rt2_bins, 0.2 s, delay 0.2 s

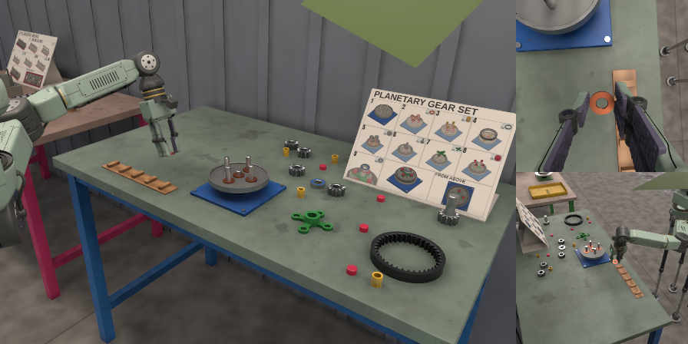R 789 48 106, -8 -31 -95, -97 23 0, 32. Base. Camera -124 -720 600, 80 42 -44, 47 -88 1

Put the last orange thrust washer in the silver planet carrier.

0 136 94 137 144 124 121 202 128 128 128
